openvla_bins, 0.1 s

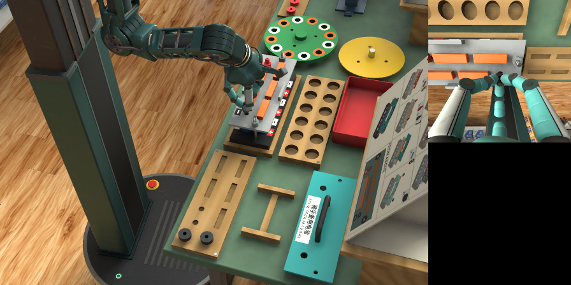R 78 -99 1432, 7 67 74, -76 52 -40, 6, tips 0 -12 152, 10 6 152, -10 6 152. Base. Camera 1114, -8 -67 -74

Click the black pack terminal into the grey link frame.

128 128 128 126 127 129 0 128 128 128 128 128 128 128 128 128 128 128 128
